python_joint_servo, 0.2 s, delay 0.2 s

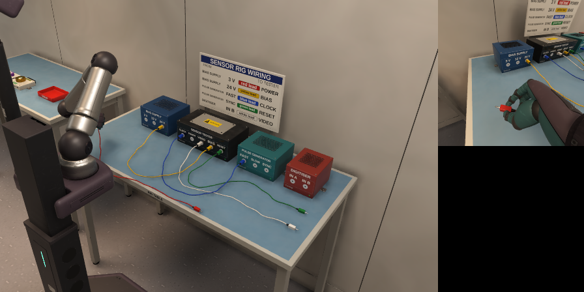R joints -23 53 47 110 73 -71 5, 435 378 95, 37 45 -81, 77 -64 0, 2, tips 16 34 124, 19 56 126, 7 45 63, -10 43 55, -22 42 51. Torso joints 759. Base. Camera -628 -1135 1077, 69 49 -53, 60 -80 3
arm.servo_j([-0.403, 0.918, 0.815, 1.915, 1.270, -1.234, 0.083])
arm.gripper.move(0.002)
arm.move_thumb(0.016, 0.034, 0.124)
arm.move_index(0.019, 0.056, 0.126)
arm.move_middle(0.007, 0.045, 0.063)
arm.move_ring(-0.010, 0.043, 0.055)
arm.move_little(-0.022, 0.042, 0.051)
torso.move(0.759)
base.move(0.000, 0.000, 0.000)

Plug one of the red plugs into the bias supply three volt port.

arm.servo_j([-0.383, 0.973, 0.773, 1.734, 1.436, -1.344, 0.101])
arm.gripper.move(0.000)
arm.move_thumb(0.020, 0.050, 0.119)
arm.move_index(0.019, 0.039, 0.119)
arm.move_middle(0.007, 0.045, 0.064)
arm.move_little(-0.021, 0.041, 0.051)
